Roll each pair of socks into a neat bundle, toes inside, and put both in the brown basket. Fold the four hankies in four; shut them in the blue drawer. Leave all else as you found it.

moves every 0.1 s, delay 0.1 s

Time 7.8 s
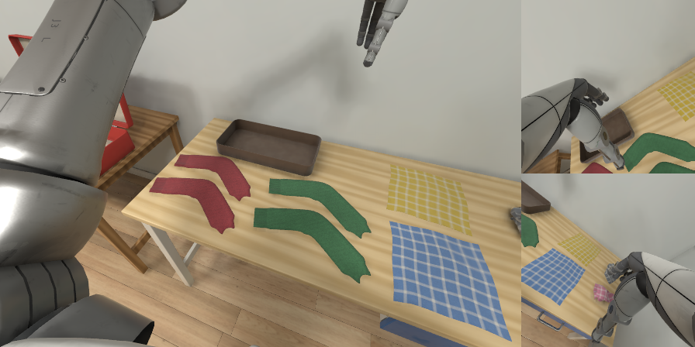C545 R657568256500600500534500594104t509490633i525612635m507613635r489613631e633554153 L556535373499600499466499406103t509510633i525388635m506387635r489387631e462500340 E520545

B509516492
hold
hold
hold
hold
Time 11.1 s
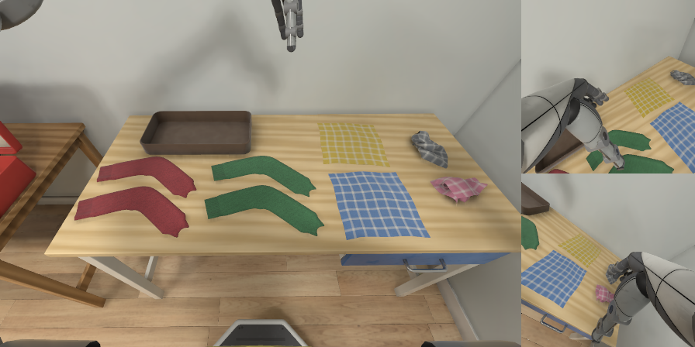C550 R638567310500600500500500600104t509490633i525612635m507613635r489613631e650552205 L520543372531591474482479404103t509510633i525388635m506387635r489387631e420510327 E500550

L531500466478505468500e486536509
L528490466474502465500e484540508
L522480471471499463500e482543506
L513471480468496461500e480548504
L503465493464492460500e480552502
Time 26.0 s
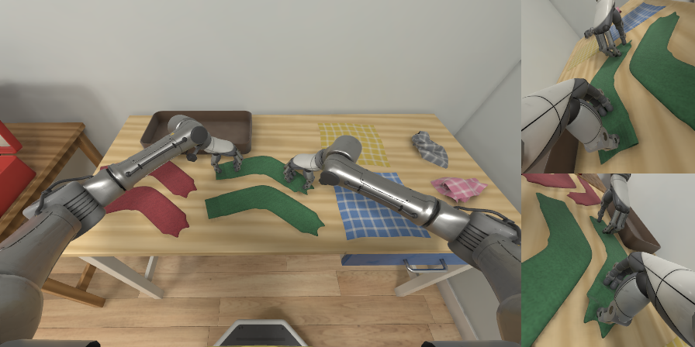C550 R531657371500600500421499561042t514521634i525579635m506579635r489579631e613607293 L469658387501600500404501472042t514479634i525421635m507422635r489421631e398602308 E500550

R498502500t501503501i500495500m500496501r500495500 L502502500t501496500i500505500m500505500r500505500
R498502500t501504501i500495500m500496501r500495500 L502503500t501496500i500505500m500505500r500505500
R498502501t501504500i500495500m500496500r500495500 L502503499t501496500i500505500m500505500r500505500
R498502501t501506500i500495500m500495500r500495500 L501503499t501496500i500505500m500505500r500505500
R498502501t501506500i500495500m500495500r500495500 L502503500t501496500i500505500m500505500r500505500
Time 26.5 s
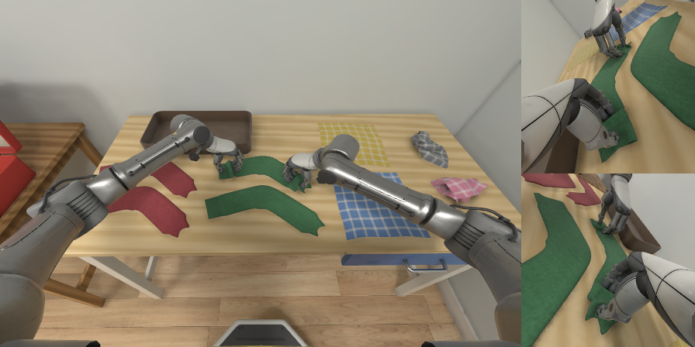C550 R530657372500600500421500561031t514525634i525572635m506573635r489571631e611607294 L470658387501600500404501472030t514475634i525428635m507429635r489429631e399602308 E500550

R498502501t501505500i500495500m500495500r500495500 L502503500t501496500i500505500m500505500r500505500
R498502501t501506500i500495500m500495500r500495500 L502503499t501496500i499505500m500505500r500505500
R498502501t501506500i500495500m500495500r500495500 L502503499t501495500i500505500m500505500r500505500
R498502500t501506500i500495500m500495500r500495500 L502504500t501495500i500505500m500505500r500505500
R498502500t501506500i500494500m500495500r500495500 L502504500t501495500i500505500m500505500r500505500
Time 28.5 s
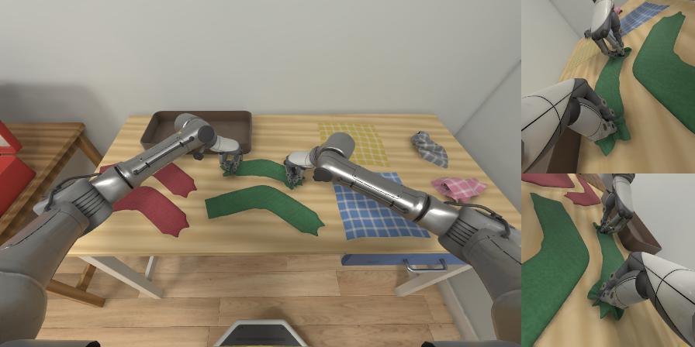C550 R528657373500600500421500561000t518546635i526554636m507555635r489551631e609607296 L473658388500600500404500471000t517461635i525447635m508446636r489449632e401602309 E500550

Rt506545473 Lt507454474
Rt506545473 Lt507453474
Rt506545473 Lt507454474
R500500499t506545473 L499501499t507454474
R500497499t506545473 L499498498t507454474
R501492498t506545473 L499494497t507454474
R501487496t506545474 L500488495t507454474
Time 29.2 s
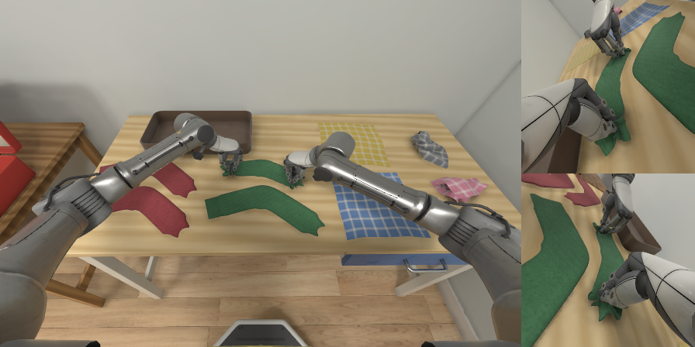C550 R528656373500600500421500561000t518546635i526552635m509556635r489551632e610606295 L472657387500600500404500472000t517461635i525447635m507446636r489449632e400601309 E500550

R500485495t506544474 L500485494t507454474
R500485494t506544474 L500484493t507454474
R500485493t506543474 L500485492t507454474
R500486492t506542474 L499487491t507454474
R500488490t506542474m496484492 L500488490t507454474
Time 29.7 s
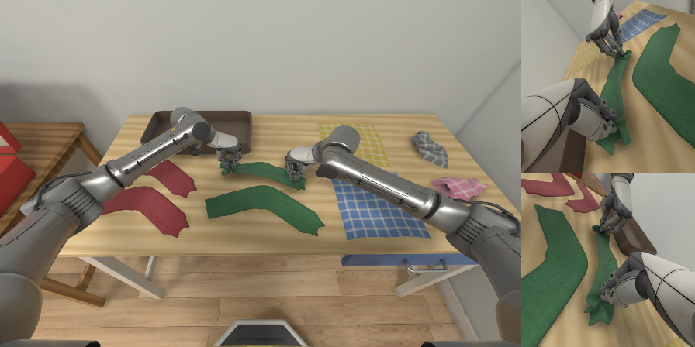C550 R528648370500600500421500561000t518549634i526554636m509557636r489551632e613604295 L473649384500600500404500471000t517461635i525447635m507446636r489449632e396599308 E500550

R500490488t506542474 L500489488t507454474
R500491488t506542474 L499491486t507454474
R500491487t506541475 L500492486t507454474
R500493486t505540475 L500493486t507454474
R501494486t505539476m499495497 L500494485t507454474
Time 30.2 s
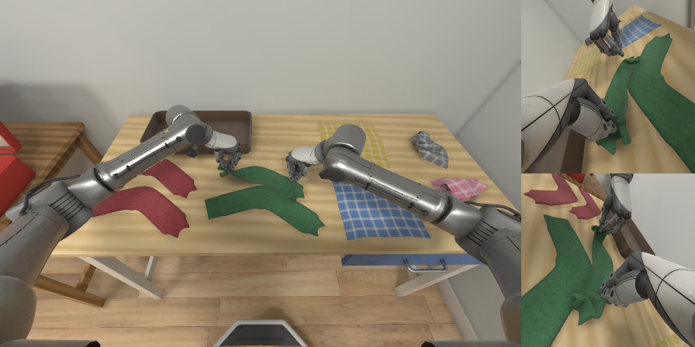C550 R528644363500600500421500561000t519552633i527556636m506545631r489551632e616603293 L473644377500600500404500472000t517461635i525447635m507446636r489449632e392599305 E500550

R500495486t505539476 L500495484t507454474
R500496486t499494501i498499499m500510504r500504500 L500496484t507454474
R500496485 L500496484t507454474
R501497485 L500497484t507454474
R500498487t501511496i496488496m500504502 L500498486t507454474
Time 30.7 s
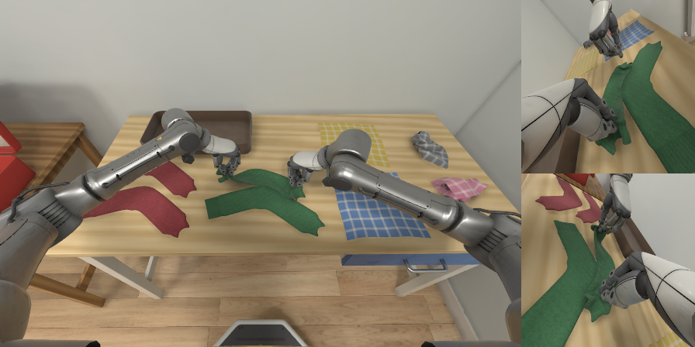C550 R529642356500600500421500561000t518549633i526558636m506549632r489555632e619604289 L473642369500600500404500472000t517461635i525447635m507446636r489449632e388600301 E500550

R500499490t502523489i495482492m500499499 L500499489t507454474
R500499493t503513494i497488495m500501501 L500499493t507454474
Rt500502499i500493498m500504503 Lt507454474
Rt500499499i501494498m500505503 Lt507454474
Rt499497500i500496499m500506503 Lt507454474
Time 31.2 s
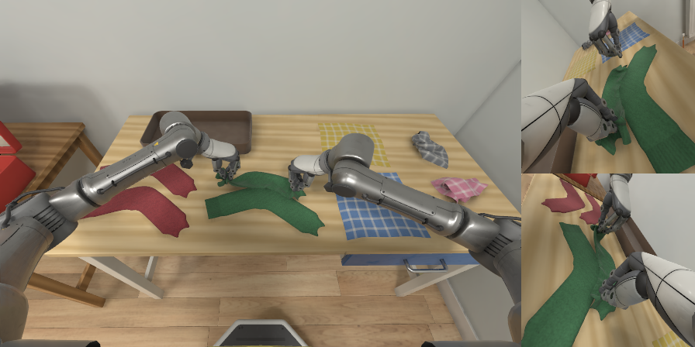C550 R529642353500600500421500561000t519550633i526558637m506549632r489555632e620604288 L473642366500600500404500472000t517461635i525447635m507446636r489449632e386601299 E500550

Lt507454474
Rt500499500m500505503 Lt507454474
R499500500t499496500i499499499m500508503r500503500 Lt507454474
R498500502500499500500t497484502i502510501m500516504r500513501 Lt507454474
R497500505t495472501i502523501m500528503r500524500 Lt507454474
R496500507t495472500i500524500m500526501r500520500 L501500499t507454474
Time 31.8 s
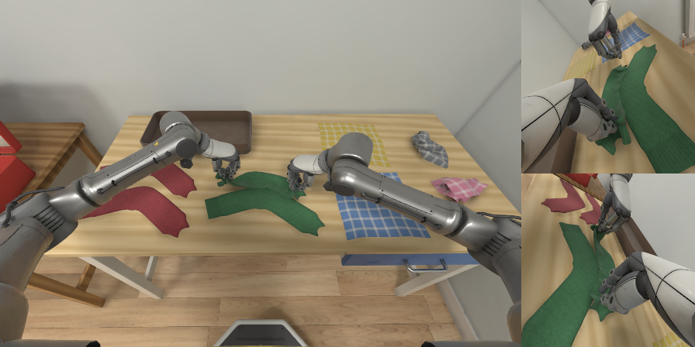C550 R528642355500600500420500560016t516535634i528568637m506565636r489568632e619604289 L473642366500600500404500472000t517461635i525447635m507446636r489449632e386601299 E500550

R495501508500499500500i498518498m500519499r500511499 Lt507454474
R495501508t499492500i498508499r500508499 Lt507454474
R496502508i499503499 L501499499t507454474
R496502508500499500500i499500500 L502500499t507454474
R496503508t500501500m501500500 L502500499t507454474
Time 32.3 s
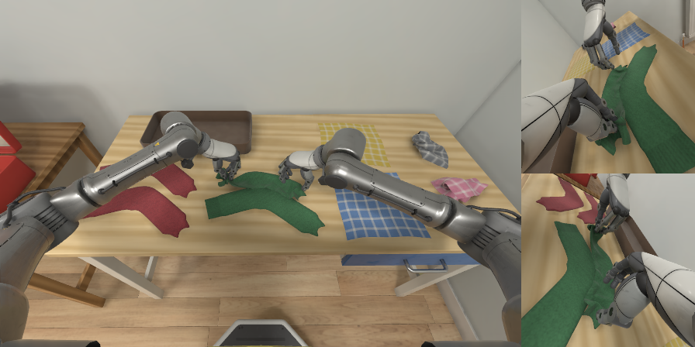C550 R526643360500600499419501559052t513516634i525585636m506584635r489584631e616604293 L473642366500600500404500472000t517461635i525447635m507446636r489449632e387601300 E500550

R495503507 L502500499t507454474
R496504507501499500500t500501500i500499499 L502500499t507454474
R496505507 L503500498t507454474
R497506506500499501500 L503500498t507454474
R497507505500498501500 L503500499t507454474
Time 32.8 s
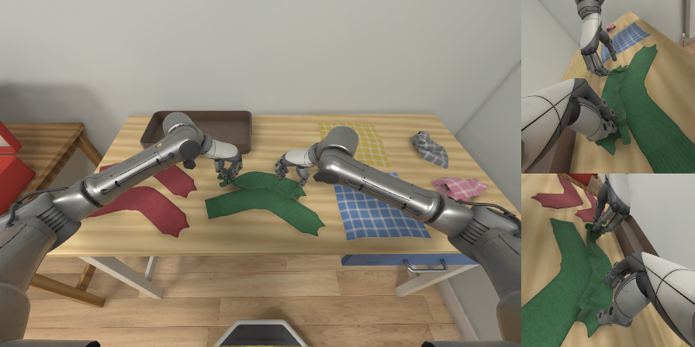C550 R523646364500600499418500558050t513517634i525583635m507584635r489584631e612604295 L475643366500600500404500472000t517461635i525447635m507446636r489449632e388602300 E500550

R498508503 L504501500t507454474
R499509501 L504501499t507454474
R500510499 L504501499t507454474
R500509498 L503500499t507454474
R500509499 L503500499t507454474
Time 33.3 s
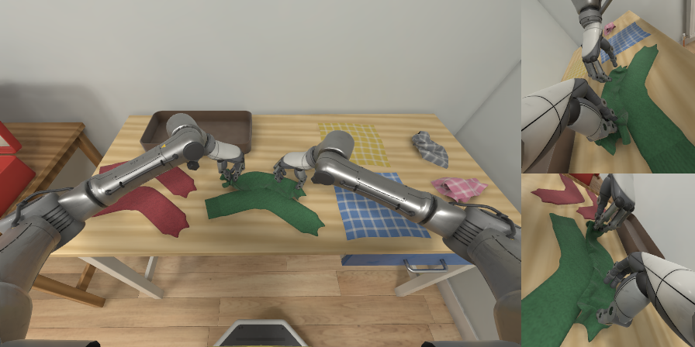C550 R523651365499600500417500557050t513517634i525584635m507584635r489584631e611606295 L477644366500600500404500472000t517461635i525447635m507446636r489449632e389602300 E500550

R500510499 L504501499t507454474
R500509499 L503501499t507454474
R500506499 L502500499t507454474
R500503499 Lt507454474
R500501499 L501499499t507454474
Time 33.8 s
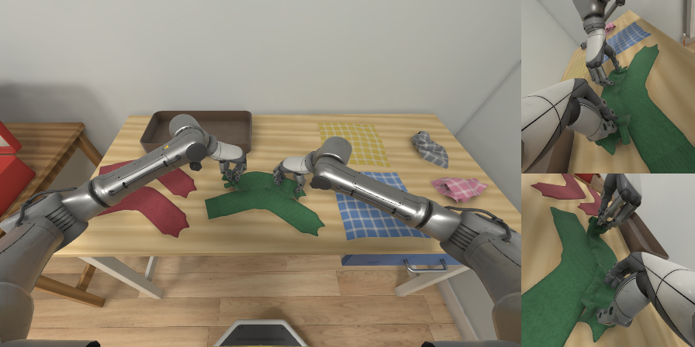C550 R523656365499600500418500557050t513517634i525584635m507584635r489584631e610608293 L478645366500600500404500472000t517461635i525447635m507446636r489449632e390603301 E500550

Lt507454474
Lt507454474
Lt507454474
R500500499 Lt507454474
Lt507454474
R500501499 Lt507454474
R500501499 Lt507454474
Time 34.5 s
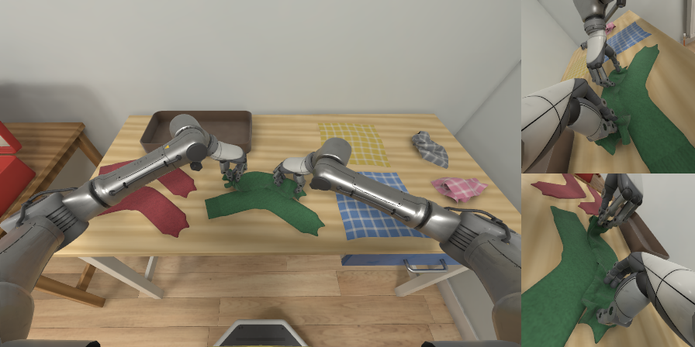C550 R523656365499600500418500557050t513517634i525584635m507584635r489584631e610608293 L478645366500600500404500472000t517461635i525447635m507446636r489449632e390603301 E500550

Lt507454474
R500501499 Lt507454474
R500502499 Lt507454474
R500502499 Lt507454474
R500502499 Lt507454474
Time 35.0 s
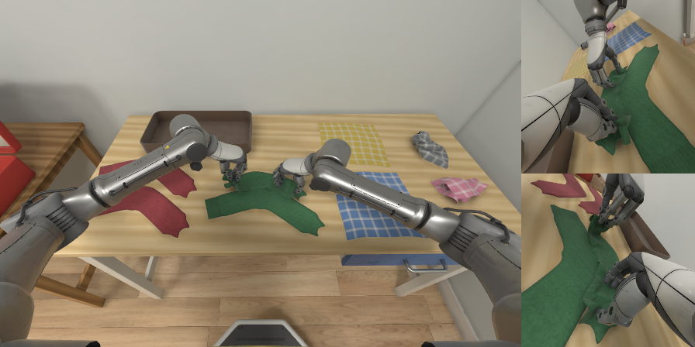C550 R523657365499600500418500557050t513517634i525583635m507584635r489584631e610609293 L478645366500600500404500472000t517461635i525447635m507446636r489449632e390603301 E500550

R500503499 Lt507454474
Ri500500501 L500500499t507454474
Rt500501501 Lt507454474
Rm500500501 Lt507454474
R501502499 Lt507454474
Ri500502500 Lt507454474
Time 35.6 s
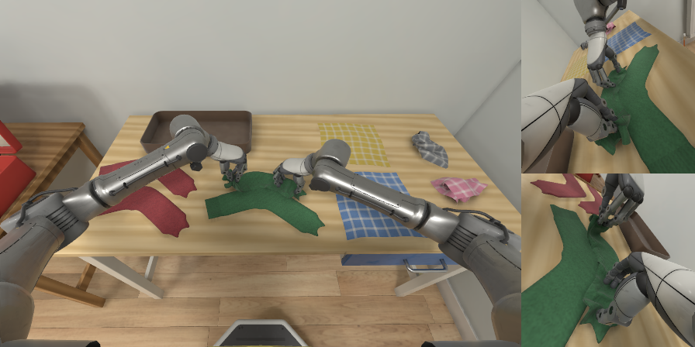C550 R523657365499600500418499557050t513518635i525584636m507584635r489584631e610609294 L478645366500600500404500472000t517461635i525447635m507446636r489449632e390603301 E500550

Rt500501500 Lt507454474
Lt507454474
Lt507454474
Rt500501499i499501500 Lt507454474
Lt507454474
Rt501505500i500496500m500496500r500497500 Lt507454474
R500502498i501495500m500495500r500495500 Lt507454474
Rm500495500 Lt507454474
Rt501505500i500495500m500495500r500496500 Lt507454474
Rt501505500i500495500m500495500r500496500 Lt507454474
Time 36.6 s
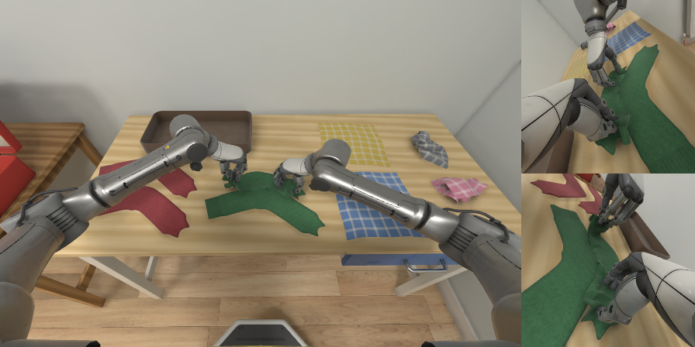C550 R523657365499600500418499557041t514521634i525579636m507578635r489579631e610609293 L478645366500600500404500472000t517461635i525447635m507446636r489449632e390603301 E500550

Rt501505500i500495500m500495500r500496500 Lt507454474
Rt501505500i500494500m500495500r500496500 Lt507454474
Rt501505500i500494500m500495500r500496500 Lt507454474
Rt501506500i500494500m500495500r500496500 Lt507454474
Rt501506500i500494500m500495500r500496500 Lt507454474
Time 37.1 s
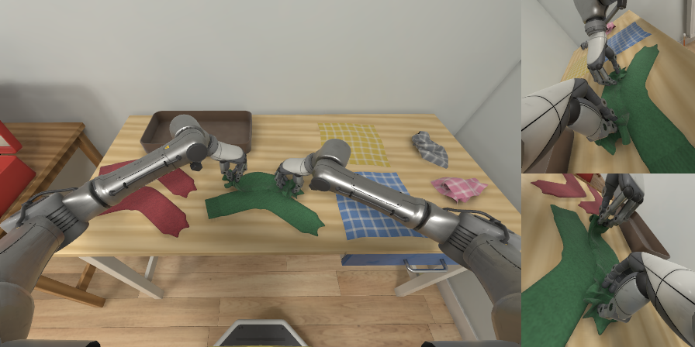C550 R523657365499600500418500557028t515527635i525571636m507570635r489572631e610609293 L478645366500600500404500472000t517461635i525447635m507446636r489449632e390603301 E500550

Rt501506500i500494500m500495500r500496500 Lt507454474
R501502499t501506500i500494500m500495500r500496500 Lt507454474
Rt501506500i500494500m500495500r500496500 Lt507454474
R500502499t501506500i500494500m500495500r500496500 Lt507454474
Rt501506500i500494500m500495500r500496500 Lt507454474
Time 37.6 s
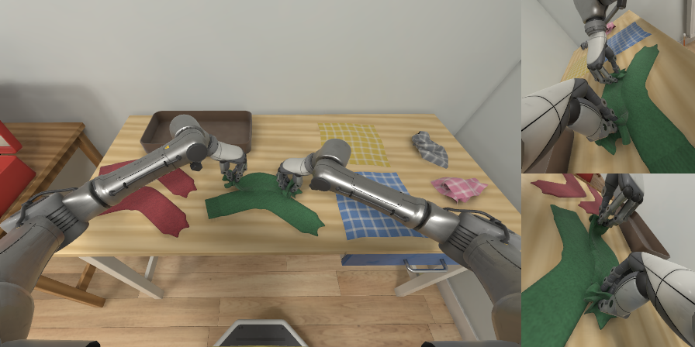C550 R523657365499600500418500557012t516534635i525562636m507563635r489566631e610609294 L478645366500600500404500472000t517461635i525447635m507446636r489449632e390603301 E500550

Rt501507500i500493500m500495500r500496500 Lt507454474
Rt501507499i500493499m500495500r500496500 Lt507454474
Rt501507500i499492499m500495500r500496500 Lt507454474
R500501498t501503499m500494499r500496500 Lt507454474
Rm500494499r500496500 Lt507454474
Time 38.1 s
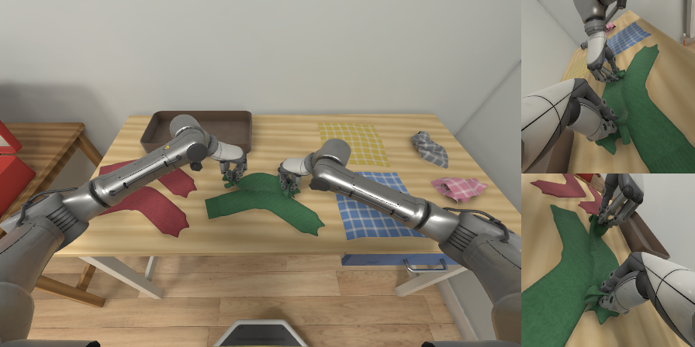C550 R523657365499600500418500557002t516538636i526555636m507557636r489560631e610609294 L478645366500600500404500472000t517461635i525447635m507446636r489449632e390603301 E500550

R501502499t501507498i499497499m500498499r500495500 Lt507454474
R501502499t502515496i498494498m499498498r500493500 Lt507454474
Rt503521494i498491497m499496498 Lt507454474
Rt503524492i497489496m499495497 Lt507454474
Rt503524492 Lt507454474
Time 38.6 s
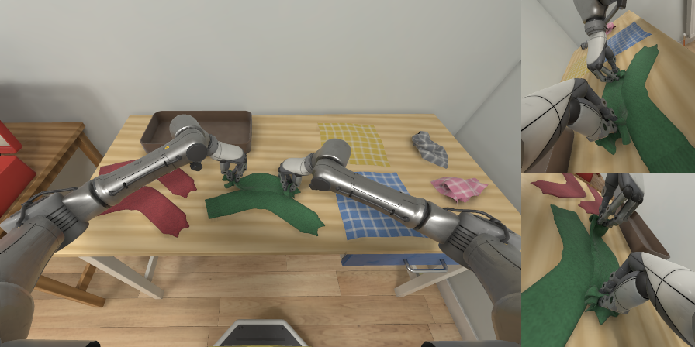C550 R523657365499600500418500557000t516539635i525555636m506556635r489552631e610609294 L478645366500600500404500472000t517461635i525447635m507446636r489449632e390603301 E500550

Rt503523492 Lt507454474
Rt503523492 Lt507454474
R500502499t503523492 Lt507454474
Rt503523492 Lt507454474
Rt503523492 Lt507454474
Rt503523492 Lt507454474
Rt503523492 Lt507454474
Rt503523492 Lt507454474
Rt503523492 Lt507454474
Rt503523492 Lt507454474
Rt503523492 Lt507454474
R500501499t503523492 Lt507454474
Rt503523492 Lt507454474
R500502499t503523492 Lt507454474
Rt503523492 Lt507454474
Rt503523492 Lt507454474
Rt503523492 Lt507454474
Rt503523492 Lt507454474
Rt503523492 Lt507454474
Rt503523492 Lt507454474
Rt503523492 Lt507454474
Rt503523492 Lt507454474
Rt503523492 Lt507454474
Rt503523492 Lt507454474
Rt503523492 Lt507454474
Rt503523492 Lt507454474
R500500499t503523492 L500498499t507454474
R500497499t503523492 L500497500t507454474
R500492498t503523492 L499496501t507454474
R500487498t503523492 L499495500t507454474
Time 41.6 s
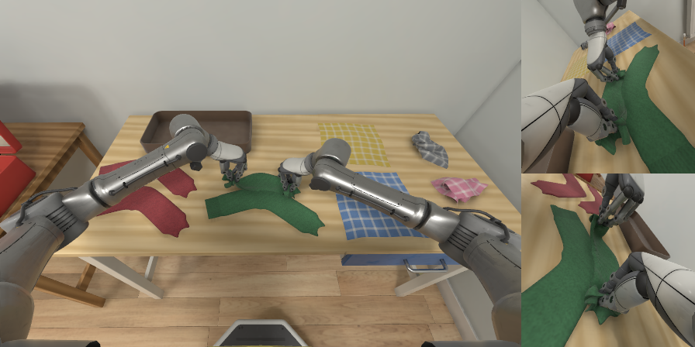C550 R523656365500600500418500557000t516539635i525555636m506556635r489552631e610608294 L478644366500600500404500472000t517461635i525447635m507446636r489449632e390603301 E500550

R501485498t503523492 L499494500t507454474
R501484498t503523492m500495498 L499493500t507454474
R500485498t503523492 L499494500t507454474
R500485498t503523492 L499495500t507454474
R501485497500501499500t503523492 L498495500t507454474
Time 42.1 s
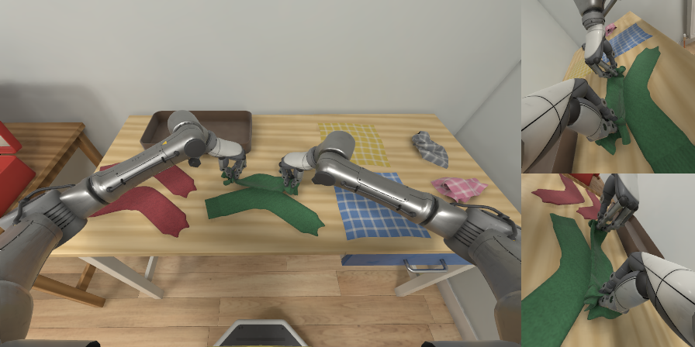C550 R523649364499600500418499557000t516539635i525555636m506556635r489552631e612605295 L477642367500600500404500472000t517461635i525447635m507446636r489449632e390601302 E500550

R501485497t503523492 L498494499t507454474
R501487494t503523492 L497496498t507454474
R503492490500501500500t503523492 L496498496t507454474
R503496487t503523492 L496499493t507454474
R503498486500501500500t503523492 L497500489t507454474
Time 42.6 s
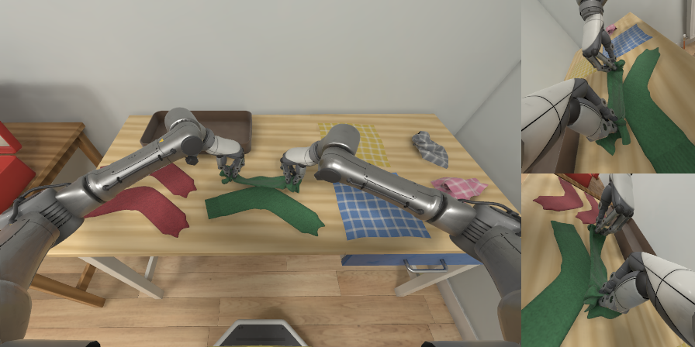C550 R524643361500600500419500558000t516539635i525555636m506555635r489552631e615604294 L476640366500600500404500472000t517461635i525447635m507446636r489449632e388600301 E500550

R502499485500501500500t503523492 L497501488t507454474
R502499484500501500500t503523492 L497502488t507454474
R502499485500501500500t503523492 L498502487t507454474
R502500485t503523492 L498503487t507454474
R502500485500501500500t503523492 L498503488t507454474
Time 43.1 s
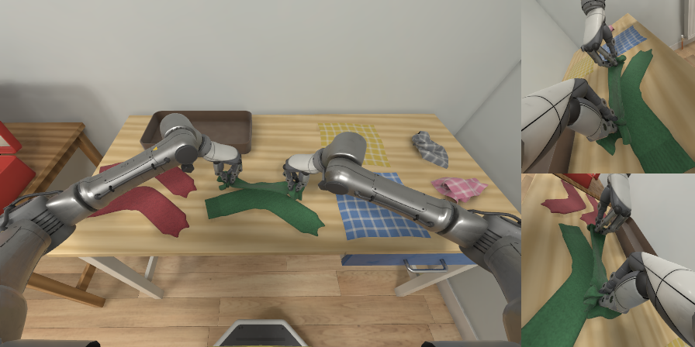C550 R525643354500600500420500560000t516539635i525555636m506556635r489552631e618605289 L474641360500600500404500472000t517461635i525447635m507446636r489449632e385602297 E500550

R502500485t503523492 L498503488t507454474
R501501485t503523492 L499504488t507454474
R501503486t503523492 L499506489t507454474
R501506487t503523492 L498508490t507454474
R501508488t503523492 L498508490t507454474
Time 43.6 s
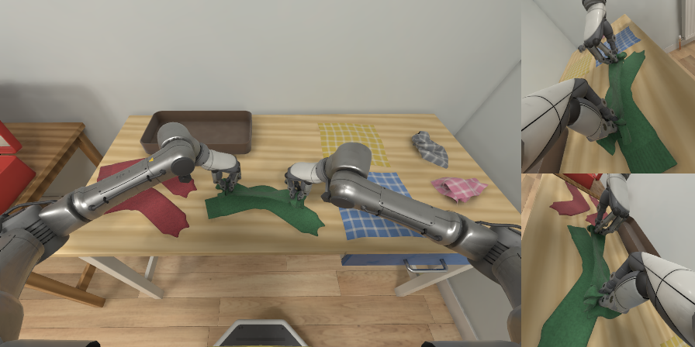C550 R526644346500600500420500560000t516539635i525555636m506556635r489552631e620608284 L474644354500600500404500472000t517461635i525447635m507446636r489449632e382604293 E500550

R501509489t503523492 L499508491t507454474
R501511489t503523492 L499509492t507454474
R500510491t503523492 L500508493t507454474
R500507493t503523492 L500506495t507454474
R501504496t503523492 L500504496t507454474
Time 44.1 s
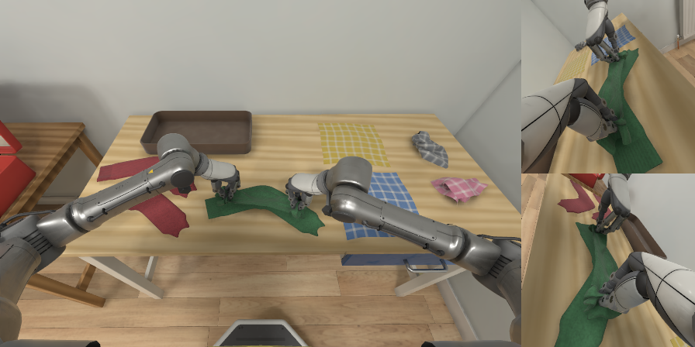C550 R527649341500600500420500560000t516539635i525555636m506556635r489552631e620611279 L473649350500600500404500472000t517461635i525447635m507446636r489449632e382607289 E500550

Rt503523492 Lt507454474
R500500499t503523492 Lt507454474
Rt503523492 Lt507454474
Rt503523492 Lt507454474
Rt503523492 Lt507454474
Rt503523492 Lt507454474
R500500499t503523492 L500500499t507454474
R500501499t503523492 L500501499t507454474
R499503499t503523492 L500503499t507454474
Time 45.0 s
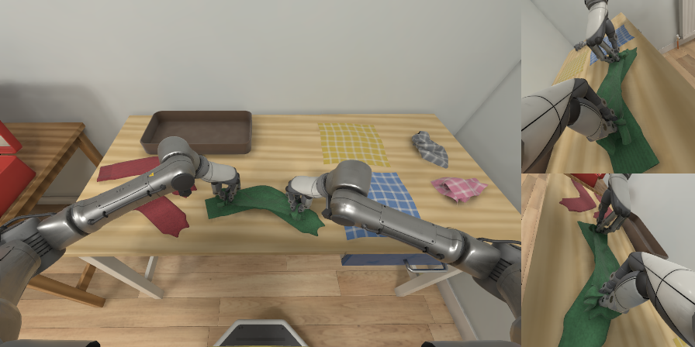C550 R527650341500600500420500560000t516539635i525555636m506556635r489552631e620611279 L473650350500600500404500472000t517461635i525447635m507446636r489449632e382607289 E500550

R499504500500501500500t503523492 L500505500t507454474
R499505500t503523492 L501506500501500501500t507454474
R499506500t503523492 L501506499t507454474
R498506500t503523492 L501506499t507454474
R498506500t503523492 L501506500t507454474
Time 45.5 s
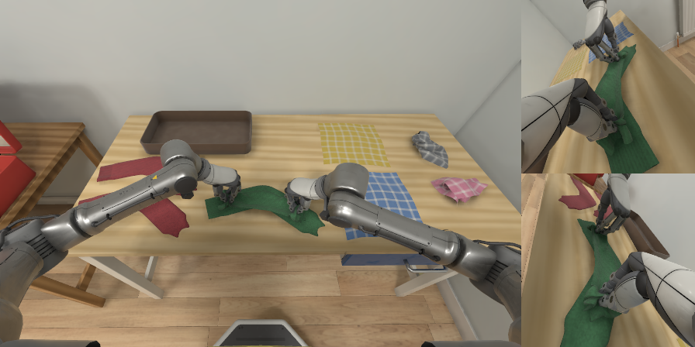C550 R526654341500600500421500561000t516539635i525555636m506556635r489552631e619613278 L474653350499600500404499472000t517461635i525447635m507446636r489449632e383609288 E500550

R498505500t503523492 L501506500t507454474
R499503499t503523492 L501505499t507454474
R499502499t503523492 Lt507454474
Rt503523492 L500501499t507454474
Rt503523492 Lt507454474
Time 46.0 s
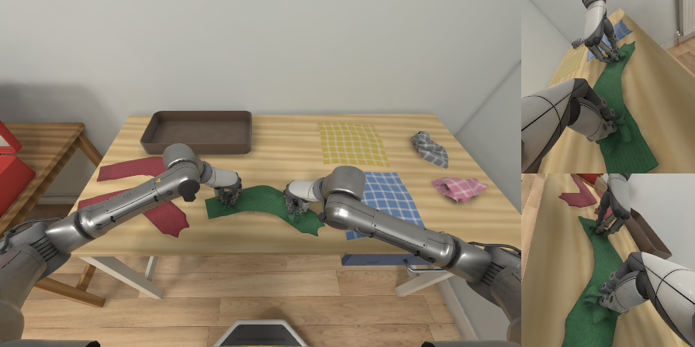C550 R525656341500600500421500561000t516539635i525555636m506556635r489552631e618614278 L474656350499600501404500472000t517461635i525447635m507446636r489449632e383610288 E500550

Rt503523492 Lt507454474
Rt503523492 Lt507454474
Rt503523492 Lt507454474
Rt503523492 Lt507454474
Rt503523492 Lt507454474
R500500499t503523492 Lt507454474
Rt503523492 L500500499t507454474
R500500499t503523492 Lt507454474
Rt503523492 L500500499t507454474
R500500499t503523492 Lt507454474
Rt503523492 L500500499t507454474
R500500499t503523492 Lt507454474
Rt503523492 L500501499t507454474
Rt503523492 Lt507454474
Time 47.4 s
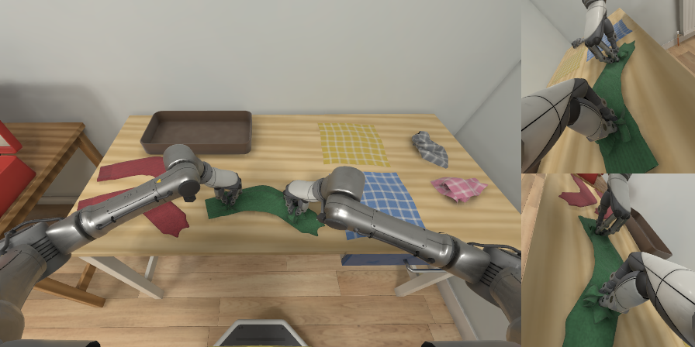C550 R525656341500600500421500561000t516539635i525555636m506555635r489552631e618614277 L474656350499600501404500472000t517461635i525447635m507446636r489449632e384610288 E500550

R500500499t503523492 Lt507454474
Rt503523492 L500499499t507454474
Rt503523492 Lt507454474
Rt503523492 Lt507454474
Rt503523492 Lt507454474
Rt503522493 Lt506455476r500499500
R501500499t501512496i500498499m500503500r499508502 L498500499t503469486i496512494m499505495r499491501
R502500498t498493498i501516501m500518500r499519502 L497500498t499499498i500487502m500483501r499477502
R503500497t497480498i501524500m500523500r500532501 L497499498t497519499i501474501m499469501r500466501
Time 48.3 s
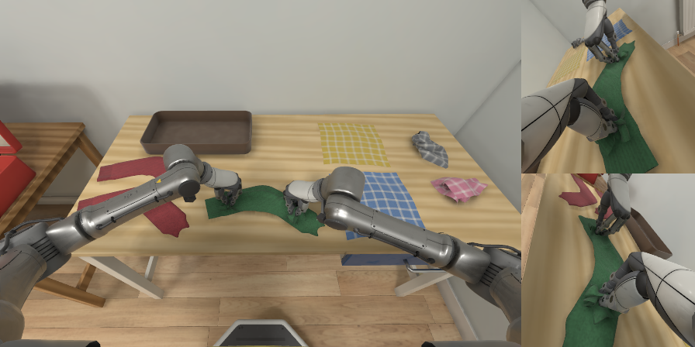C550 R526657341500600500421500561001t517539635i525555636m506558635r489556632e618614277 L474656350499600500404500472000t517460634i524445636m507445636r489444632e383610287 E500550

R503500497t496476499i500527499r501522499 L497499498t496526500i501473500m499474500r500476499
R502499497i499525497m500515500r501511498 L497500498t496524500i500477497m499482498
R502499497t499493500i498518497m500509500r500505499 L497500499t498510500i500490499
R502500498i499509498 L497499499t500502500m500498499r500499499
R502500498i500498501m500502500 L497499498m500501500
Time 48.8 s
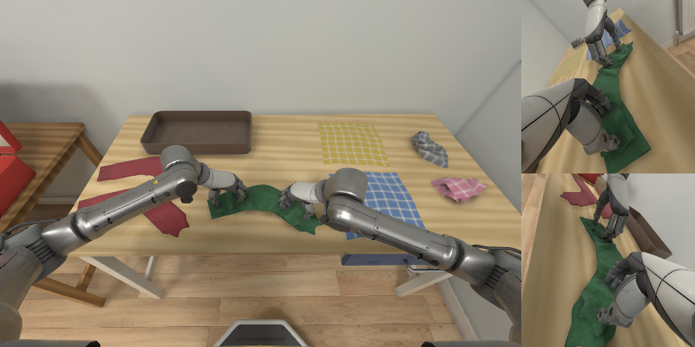C550 R527657340500600500421500561055t513516634i524591634m506584635r489583632e620614276 L472657350499600500404500472054t513484634i525414635m506414635r488415632e382609287 E500550

R502499497i501494502 L497499498t500499500i500501500
R503499497i501494501 L497499498
R503500497t500502500i500500501r500499500 L497500498
R502500497t501508499i500498500m500498500r500496500 L497501499
R502500498t501513499i500495500m500496500 L497501499
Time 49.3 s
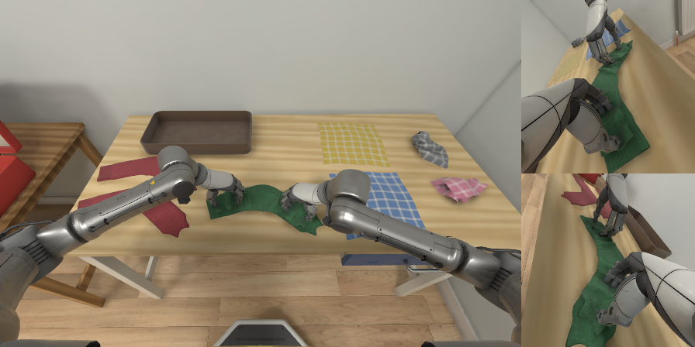C550 R528657339500600500421500561052t513518634i525587635m506585635r489584632e621613274 L470657349499600501404500472052t513483634i525415635m506415635r488415631e381609286 E500550

R503500498t501512498m500496499 L497501498
R503500497t500506500i500496500m500496500r500497500 L497501498
R502500497t499501500i500497500m500496500r500496500 L497501498
R502500497t499498501i500498500r500496500 L497501498i500501500
R502500498r500496500 L497501498
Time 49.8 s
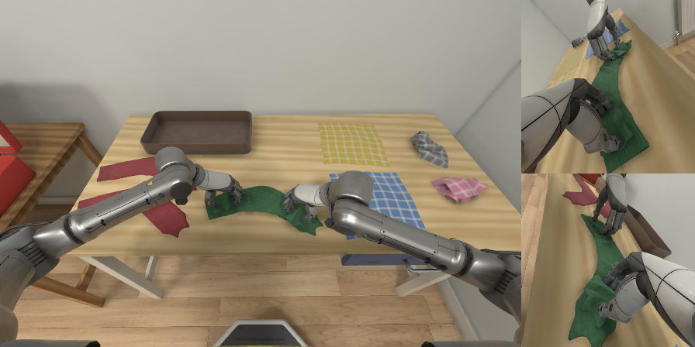C550 R530657338500600500421500561035t515529633i525581635m506580635r489578632e622613273 L469657349500600501404500472052t513483634i525414635m506415635r488415631e379609285 E500550

Rm500498500 Lm500501501
R501500499r500498500 L499502499i500502500
Rt500499500
Rr500499500
R500500499t500498500 Li500502500m500501500
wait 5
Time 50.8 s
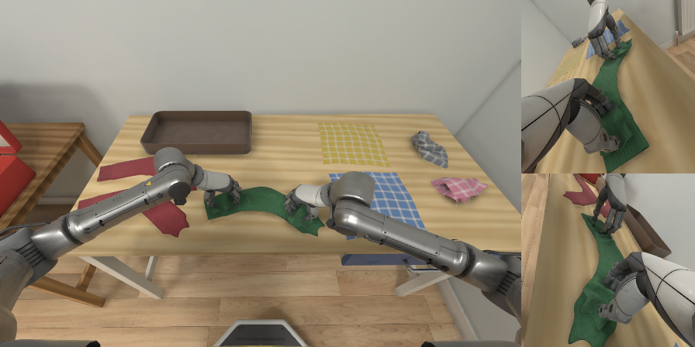C550 R530657338500600500421500561037t515526633i525581635m506578635r489574632e622613273 L468657349500600501404500472051t513483634i524416635m507415635r488415631e379609284 E500550

Li500502500
hold
Li499503500
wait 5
Li500502499
Lm499500499
R500499499 L499500498
R500495499 L499496498i501501500
R500489499500500499500 L499490499i501500500
R500485499 L500483499499500500500
R500484499t499495500m500503500r500507500 L500478499i500498501m501500501
R502486497500500501500t499492500i500503500m500507500r500510500 L499477498
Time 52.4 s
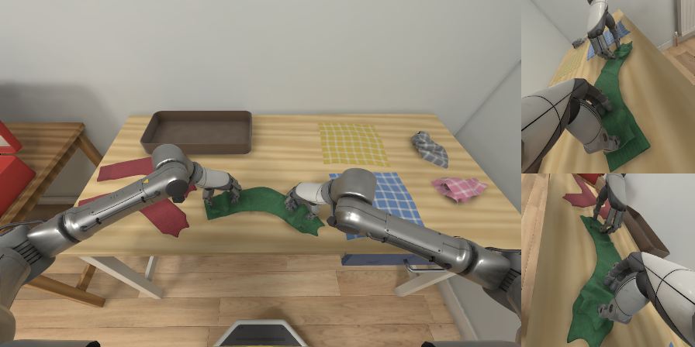C550 R530652338501600500421501561037t515526633i525580635m506577635r489574632e623610275 L468652348500600500404500471051t513483634i525417635m506415635r488415631e378606286 E500550

R505490494501500502500t499492500i500504500m500507500r500510500 L498477497
R509493490i500504500 L496478494
R512494488501500501500 L494478492
R514495486502500502500 L493480491
R516497485 L492482491
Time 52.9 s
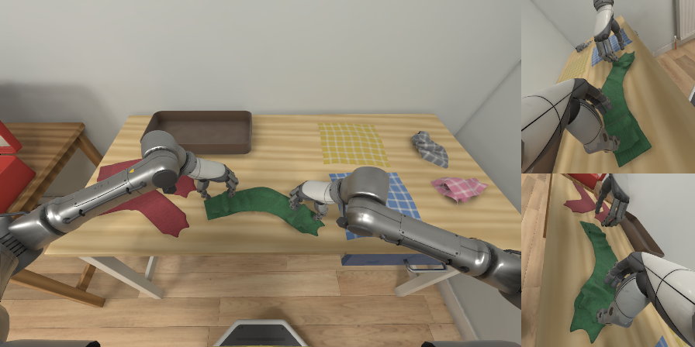C550 R535648334498600502421497561051t513517633i525584635m506585635r489585632e630607268 L466640346500600500404500472052t513483634i525415636m507415635r488415631e373600286 E500550

R513498487 L493487492
R509499491500500501500 L495491495
R504500495
R501500498 L499498499
hold
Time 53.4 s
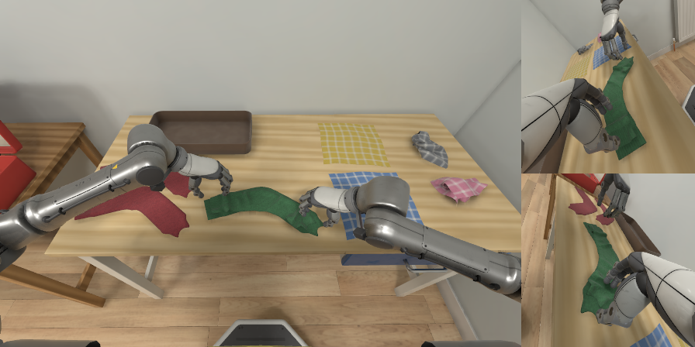C550 R540647329496600503421495561051t513517633i525584635m506585635r489585632e634605263 L463635344500600500404500472052t513483634i525415636m507415635r488415631e371597285 E500550

hold
R500502499
R500506499
R500509499
R500512499
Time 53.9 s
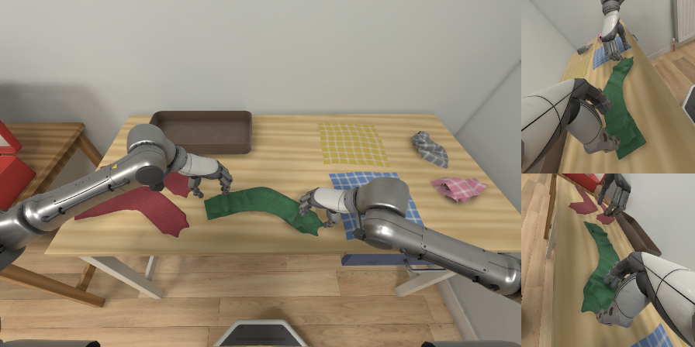C550 R540649329496600503421495561051t513517633i525584635m506585635r489585632e633606262 L463635344500600500404500472052t513483634i525415636m507415635r488415631e371597285 E500550

R500513499
R500512499501500500500
R500509499
R500507499
hold
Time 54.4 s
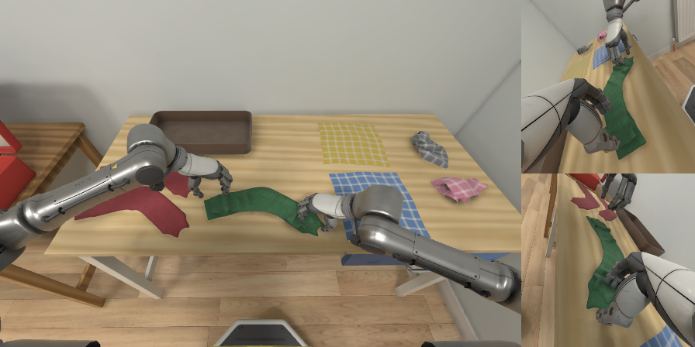C550 R540656329496600503421495561051t513517633i525584635m506585635r489585632e632608260 L463635344500600500404500472052t513483634i525415636m507415635r488415631e371597285 E500550

hold
hold
R500500499
R500502499
R500502499
R499502499
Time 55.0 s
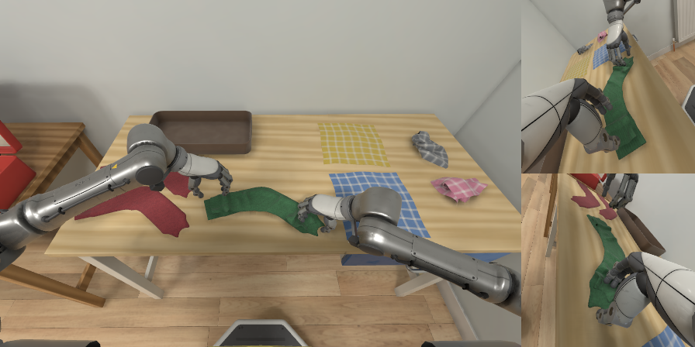C550 R540657329496600503421495561051t513517633i525584635m506585635r489585632e632609259 L463635344500600500404500472052t513483634i525415636m507415635r488415631e371597285 E500550

R499502499
R500503500
hold
Rt500500501
hold
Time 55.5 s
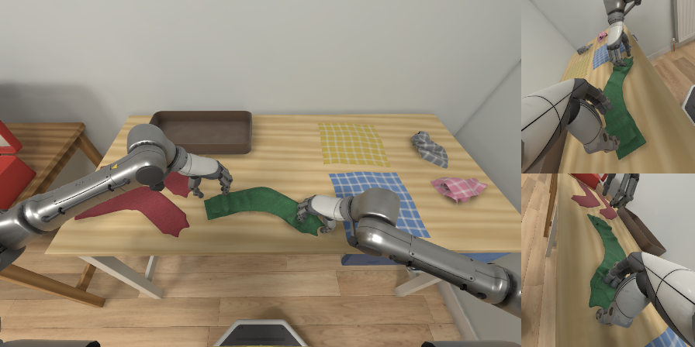C550 R540657330496600504421495561051t513517634i525584635m506584635r489585632e631609260 L463635344500600500404500472052t513483634i525415636m507415635r488415631e371597286 E500550

Rm500501501
hold
Rt500499500
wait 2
Rt501503500i500497500m500497500r500496500
Rt501505500i500495500m500495500r500495500
Rm500495500r500495500
Ri500495500m500495500r500494500
Rt501505500i500495500m500495500r500494500
